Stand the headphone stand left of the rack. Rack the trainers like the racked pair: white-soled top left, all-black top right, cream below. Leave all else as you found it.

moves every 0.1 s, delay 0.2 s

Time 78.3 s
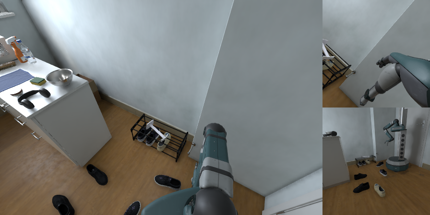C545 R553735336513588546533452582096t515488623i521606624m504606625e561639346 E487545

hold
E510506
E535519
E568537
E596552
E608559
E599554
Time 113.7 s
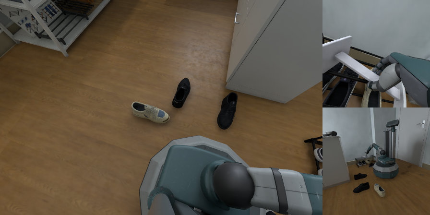C563 R740668227515595527586501448029t515525625i521569625m504570625e627579235 E520563

Rt500501500i500499500m499500500
Rt501509498i500496499m500498499
Rt502518494i499490497m500496498
R500499500t502524491i499486495m501493497
R500491500t502522492m501492497
R500481500t502522492i500485495m500491497
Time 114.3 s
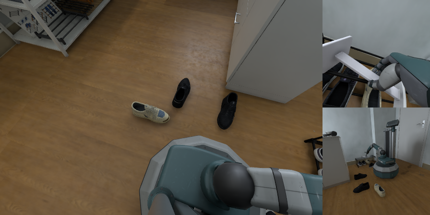C563 R739668227515595527586501448024t515528624i521567625m504568625e627579235 E520563

R500471500t502522493
R500465500
R500462500
R500464500
R501468501
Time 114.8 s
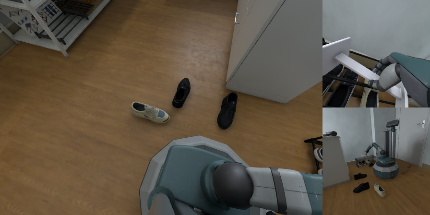C563 R739658226515595527586501448023t515529624i521567625m504567625e625573236 E520563

R500474501
R500484501
hold
hold
hold
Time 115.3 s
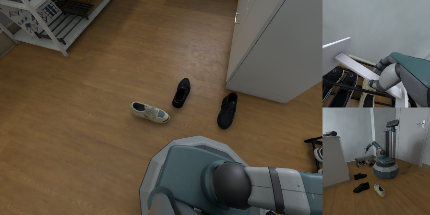C563 R739644226515595527586501448023t515528624i521567625m504567625e622567236 E520563

hold
hold
R500499501
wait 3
R493498513496493498500
R486498527491486496500
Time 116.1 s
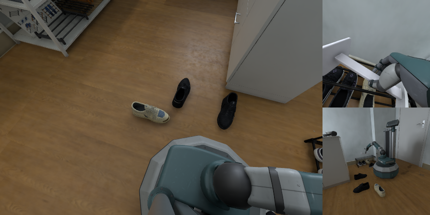C563 R739644227515595527586501448023t515528624i521567625m504567625e622567236 E520563

R479497538488481495500
R477499542486479495500
R477499545485478494500
R479502545485478493500
R481504545484478492500
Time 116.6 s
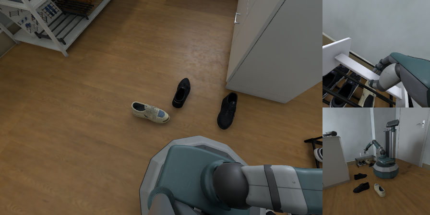C563 R732643239516597515595488471023t515528624i521567625m504567625e616558242 E520563

R483506545484478492500
R484507544484479492500
R485508544484479492500
R487510544484479491500
R488511545483480490500
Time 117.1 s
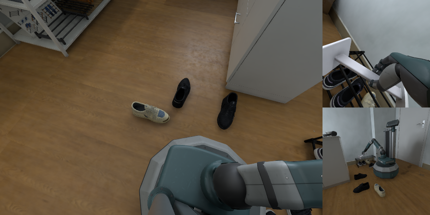C563 R722646263530595493594472520023t515528624i521567625m504567625e609551252 E520563

R489513545483480490500
R490514544483481489500
R491516544484481488500
R492516545483482488500
R494519546483482487500
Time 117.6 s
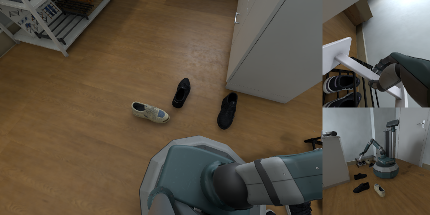C563 R718652284552583480574469560023t515528624i521567625m504567625e610554262 E520563

R495520547483482486500
R497522547483483485500
R498523548483484485500
R500525549484485484500
R502527550484485484500
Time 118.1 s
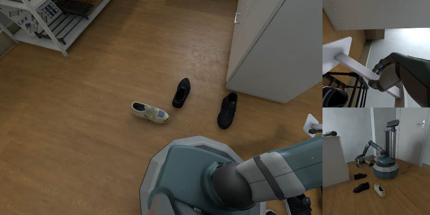C563 R716660305575562477546476586023t515528624i521566625m504567625e614562271 E520563

R505529550485487484500
R509531546486489484500
R519534533489493488500
R529537518493497492500
R535535504497501496500
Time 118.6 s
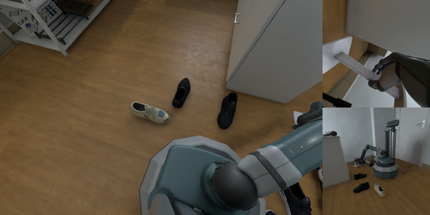C563 R720675331594530485518495598023t515528624i521566625m504567625e622589286 E520563

R535532495499503499500
R533527492500503500500
R529525492501503500500
R522522494501502500500
R516521496
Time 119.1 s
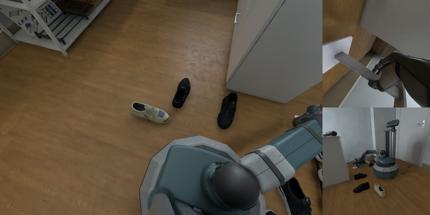C563 R738692332595524481520500598023t515528624i521566625m504567625e626617284 E520563

R510517497501501500500
R505514498
R501508499
hold
R500499500500500500500
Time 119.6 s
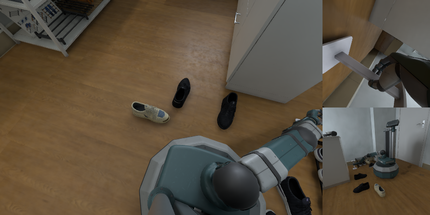C563 R744700330595524479522499598023t515528624i521566625m504567625e625631282 E520563

hold
Rt502517495i499489497m501494498
Rt501506498i500496499m500498499
Rt500499500i500501500m500501500
Rt500497500i500503500m499503500
Rt500496500i500505500m500505500
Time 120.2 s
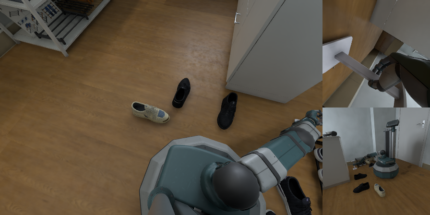C563 R744701330595524479522499598024t515528624i521567625m504567625e625632282 E520563

Rt500490500i500510500m500509500
Rt500492500i500506500m500506500
Rm500503500
R499500500
R490498502500499500500
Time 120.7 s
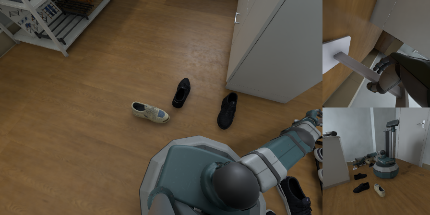C563 R744701330595524479522499598043t515518624i521576625m504576625e625632282 E520563

R479495505500498500500
R466492508500497500500
R456492509499496501500
R449492513496494502500
R445493515493493503500
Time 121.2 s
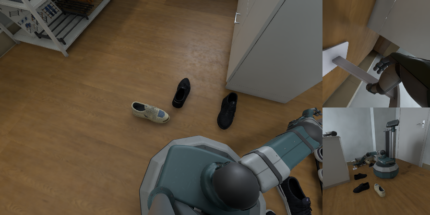C563 R733699333595524482518499598044t515517624i521576625m504576625e625616286 E520563

R444494517490492503500
R444494518488490504500
R444495519487490504500
R444495519487489504500
R443495518487488504500
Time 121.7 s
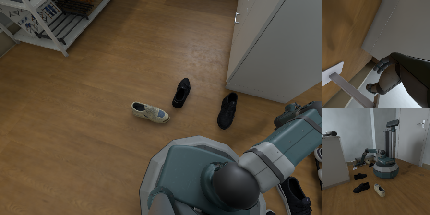C563 R708696340596527491506512599044t515517624i521576625m504576625e620598293 E520563

R443494518486488504500
R442495518486487503500
R442495517486486503500
R442495516486486503500
R443494516486485502500
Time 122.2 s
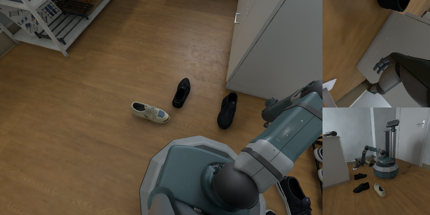C563 R678693350595532504484535592044t515517624i521576625m504576625e609582300 E520563

R442495516486484502500
R442494515486483502500
R442494514486483502500
R441494514485482501500
R441494514485481501500
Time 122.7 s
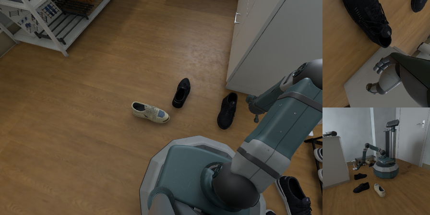C563 R649691358590538521460555573044t515517624i521576625m504576625e595569305 E520563

R441494513485480501500
R441494513485480500500
R441494512486479500500
R441493512486478500500
R440493512485478499500
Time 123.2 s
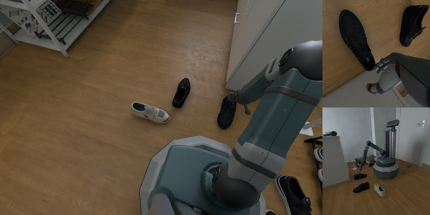C563 R619688365579547539440569540044t515517624i521576625m504576625e579559307 E520563

R440493512485477499500
R440493512486477499500
R440493512486477499500
R440493512486476499500
R441493512486476498500
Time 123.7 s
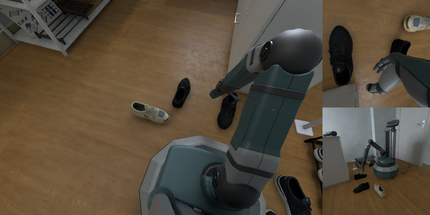C563 R588684371562557554434575496044t515517624i521576625m504576625e564553307 E520563

R442492513486477498500
R445493513487478498500
R450494512489480498500
R455495511490482498500
R460495510491484499500
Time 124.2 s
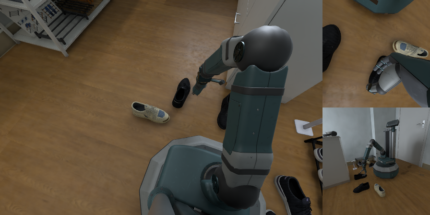C563 R556681378538571560449570449044t515517624i521576625m504576625e548554309 E520563

R466496509493487499500
R471497507494489499500
R477497506495491499500
R483498505496493499500
R491499503498496500500
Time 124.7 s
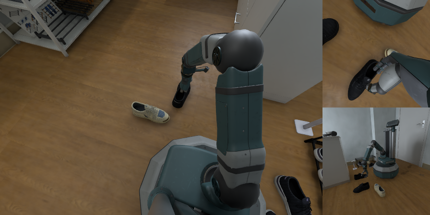C563 R538679382526578557465563431044t515517624i521576625m504576625e540558312 E520563

R497500501
hold
hold
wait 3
R500500499
hold
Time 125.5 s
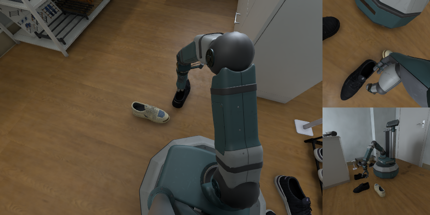C563 R533679383523580556470560426044t515517624i521576625m504576625e538559313 E520563

hold
hold
R502515504500501500500
R503531508500502500500
R504542511500502500500
R505541514
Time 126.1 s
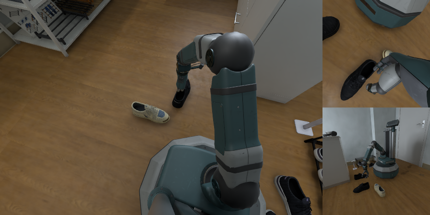C563 R534681384523580556470560426044t515517624i521576625m504576625e538561314 E520563

R507538517500501500500
R508533518
R508527517
R507522516
R506517513
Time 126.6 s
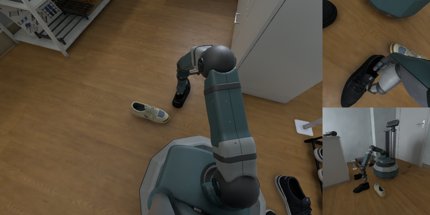C563 R537702392524580555468560427044t515517624i521576625m504576625e539581326 E520563

R504513509
R502507505
hold
hold
hold
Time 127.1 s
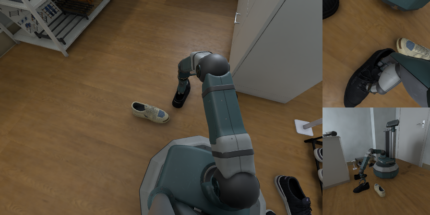C563 R539709397524580555468560427044t515517624i521576625m504576625e540588328 E520563

Rt500505500i500496500m501495500
hold
Ri500496500
Rt500504500i500496500m500496500
Ri500496500m500496500
Rt500503500i500496500m500496500
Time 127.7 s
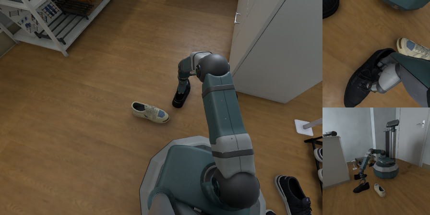C563 R539709397524580555468560427034t515522624i521572625m504571625e540588328 E520563

Rt500503500i500496500m500496500
Rt500503500i500496500m500496500
Rt500504500i500501500m500496500
Rt500504500m500495500
Rt500504500m500501500
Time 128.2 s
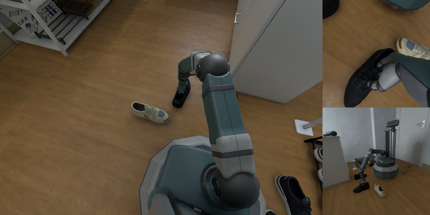C563 R539709397524580555468560427024t515526624i521567625m504565625e540588328 E520563

Rt500504500
Rt500504500
Ri500501500
Rt499500500
Rt500504499i500497500m500498500
Rt500506498i500495499m500497499
hold
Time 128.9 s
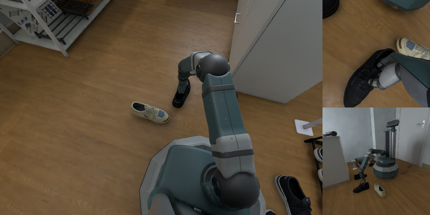C563 R539709397524580555468560427018t515533624i521567625m504565625e540588328 E520563

R500494500t500506498i499496499m500497499
R501484500t500507498m500497499
R501471501t501508498i500495499m500496499
R500460500t501508498i500494499m500495499
R499454500t501509497i500493498m500494498
R499453500t501510497i500492498
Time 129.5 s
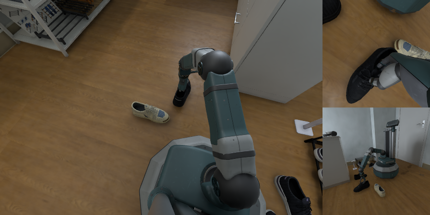C563 R540701397524580555468560427014t516536623i521566625m504565625e540584327 E520563

R500456500
R500459500t501511496m500494497
R500464500
R500469500
R500479500m500494498
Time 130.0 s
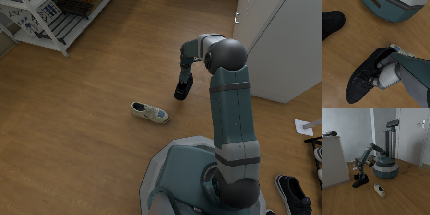C563 R539679397524580555468560427013t516536623i521565625m505564625e541569320 E520563

R500489500t500511497i500492498
R500497500
hold
hold
R501499484
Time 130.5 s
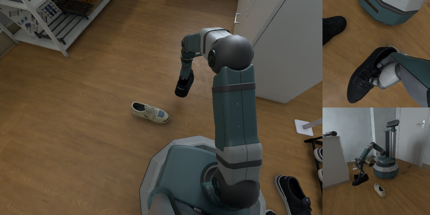C563 R539672397524580555468560427013t515536624i521564625m505564625e541564317 E520563

R503498466
R504497453
R504499448500499500500
R503499449
R503499454
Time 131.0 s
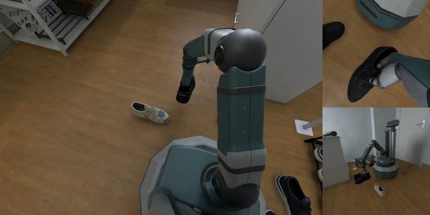C563 R541671383524580556468561427012t515536624i521564625m505564625e542556311 E520563

R503499461
R503500466
R502499472499499500500
R501499478
R501499488
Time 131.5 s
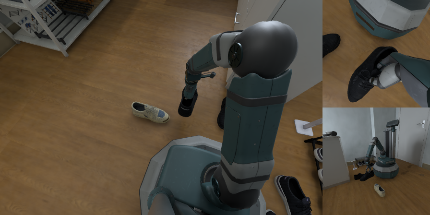C563 R542671360523580556469561427012t515536624i521564625m505564625e543544298 E520563

hold
R500500500
hold
hold
hold
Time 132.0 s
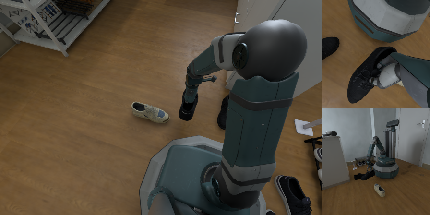C563 R542672357523580556469560426012t515536624i521564625m505563625e543543296 E520563

B496500500
B485500500
B469500500
R500498499t502511496 B455500501
B445500501
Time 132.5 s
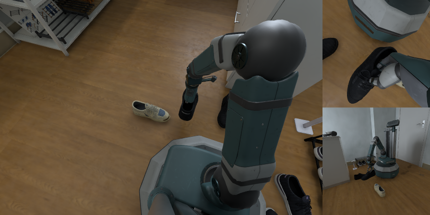C563 R542672357523580555469560426012t515536624i521564625m505564625e543543298 E520563

B442500501
B444500500
B453500500
B466500500
B483500501
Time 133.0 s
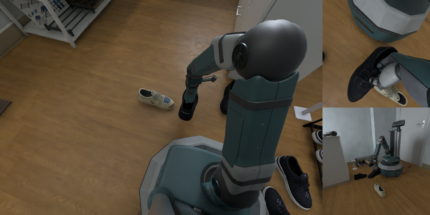C563 R542671357523580556469560426012t515536623i521564625m505563625e544543299 E520563

B495500505
B501500515
B501500529
R499499500 B500500543
B500500555
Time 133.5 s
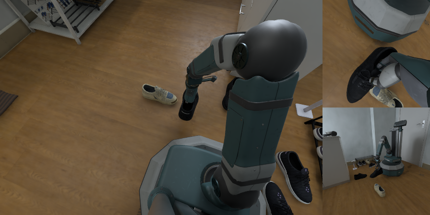C563 R542671357523580556469560426012t515536623i521564625m505563625e544543296 E520563

B500500565
R499500500 B500500572
B500500577
B500500579
B500500578
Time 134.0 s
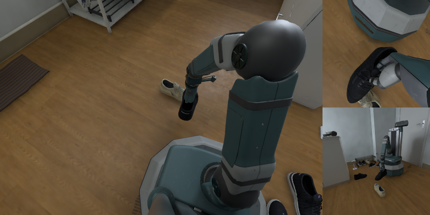C563 R542672357523580555469560426012t515536623i521564625m505563625e543543296 E520563

B500500574
R500499499 B500500568
B500500560
B500500550
B500500537
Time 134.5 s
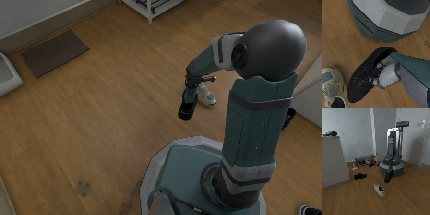C563 R542671357523580556469560426012t515536623i521564625m505563625e543543296 E520563

R501499500 B500500522
hold
R501499500 B501500497
B503500489
B506500482
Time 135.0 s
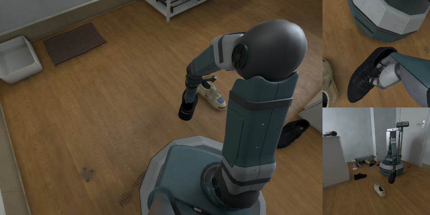C563 R542671357523580556469560426012t515536623i521564625m505563625e543543296 E520563

B508500475
R501500500 B510500469
B512500462
R501499500 B514499456
B516499450
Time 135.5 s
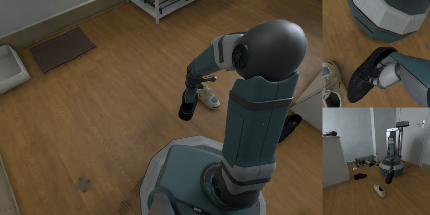C563 R542672357523580556469560426012t515536623i521564625m505563625e542543296 E520563

B518499445
B519499440
B521499434
B522498430
R501500500 B524498426
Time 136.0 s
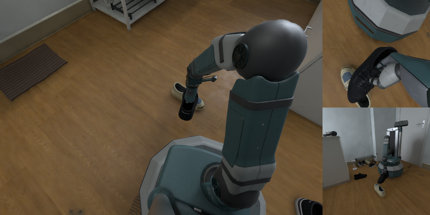C563 R542671357523580556469560426012t515536623i521564625m505563625e541543295 E520563

B525498423
R500499500500501500500 B526498420
B527498417
R500499500 B528498414
B528497413
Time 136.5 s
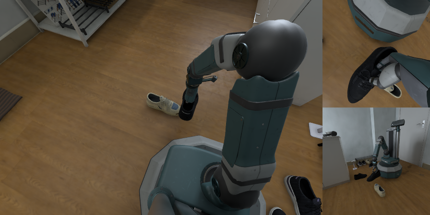C563 R543671357524580555469560427012t515536623i521564625m505563625e541543295 E520563

B528497411
B528497412
R500499499 B528497414
B528497414
B528497415
